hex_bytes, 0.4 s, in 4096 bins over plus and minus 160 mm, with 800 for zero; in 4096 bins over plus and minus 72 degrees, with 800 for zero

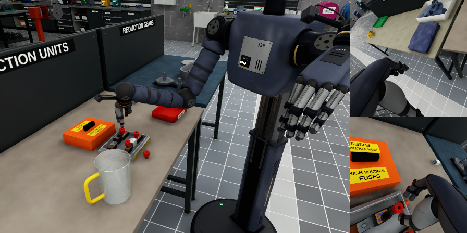R -237 559 961, 0 100 -1, -32 1 95, 34, tips 15 22 125, 24 72 125, 7 71 125, -10 41 66, -21 39 60. L 245 212 391, 0 100 0, 82 0 58, 96, tips 15 12 123, 21 -106 124, 4 -106 125, -13 -107 122, -28 -104 102. Base. Camera 659, 1 48 88, 100 -2 0

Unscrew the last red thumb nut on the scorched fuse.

7F88059167F5807803A3A800800800800800800800800800800800800800800800800800800800800800000800800800800800800800800800800800800800800800800800800
